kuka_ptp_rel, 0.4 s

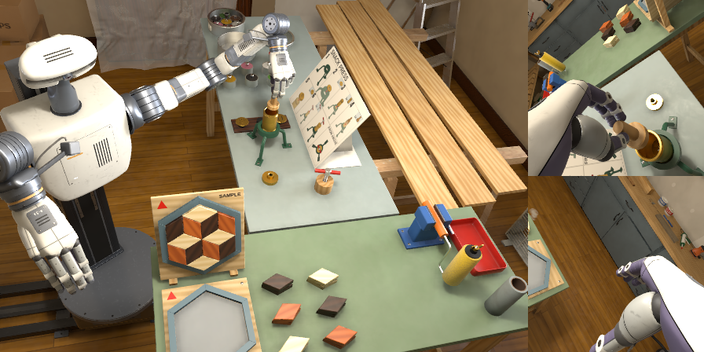R joints 133 42 -87 86 -86 97 -136, 537 -219 1281, 0 0 -100, 100 0 0, 96, tips 15 -12 123, 21 106 124, 4 106 125, -13 107 122, -28 104 102. L joints -47 67 101 90 101 -115 -39, 234 629 1084, 0 0 -100, -90 43 0, 14, tips 16 -34 124, 24 -63 125, 7 -63 125, -10 -43 56, -22 -42 51. Torso joints 616. Base. Camera 1053 -301 2032, -44 50 -75, 68 73 9

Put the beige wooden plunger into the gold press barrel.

R: PTP_REL {A1 0.08, A2 0.13, A3 0.04, A4 0.19, A5 0.04, A6 0.05, A7 0.08}
L: PTP_REL {A1 -0.22, A2 -2.29, A3 0.16, A4 1.28, A5 -0.63, A6 0.78, A7 -0.02}
L: GRIP(0.0)
